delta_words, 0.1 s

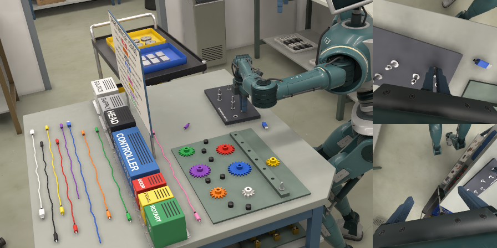R 382 634 1999, 0 100 0, -39 0 -92, 110. L 162 947 1651, 0 100 1, 31 1 -95, 9. Base. Camera 986, -4 52 85, 100 8 0

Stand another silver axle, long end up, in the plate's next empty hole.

R right 0 L down 1 tipaway 0 open 13
